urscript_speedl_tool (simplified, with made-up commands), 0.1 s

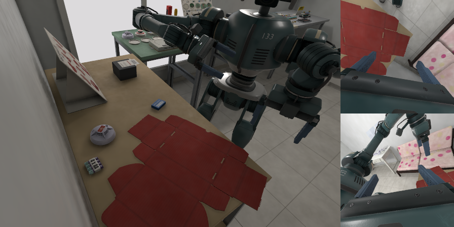R 212 278 592, 88 24 -41, -47 28 -84, 110. L 329 362 375, 0 100 0, 83 0 -56, 110. Base. Camera 620, 5 66 75, 100 -8 0

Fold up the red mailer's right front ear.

right: speedl(in_tool([0.199, 0.146, -0.053, -0.40, 1.29, 2.36]), a=5)
right: rq_move(0)
left: speedl(in_tool([0.000, 0.000, 0.000, 0.00, 0.00, 0.00]), a=5)
left: rq_move(0)
set_base([0.000, 0.000, 0.00])
